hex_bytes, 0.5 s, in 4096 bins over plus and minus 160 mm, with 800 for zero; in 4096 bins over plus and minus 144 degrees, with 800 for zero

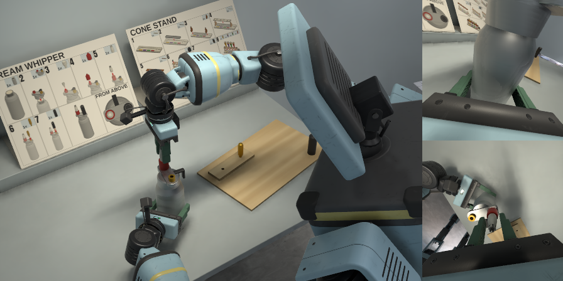R -143 988 1146, -1 100 -1, -43 0 90, 31. L -130 1160 1127, 31 24 92, 95 0 -32, 76. Base. Camera 1227, -1 64 77, 100 2 0

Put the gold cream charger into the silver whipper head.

7DB8076BF800800800B85800800800800800800650800800800
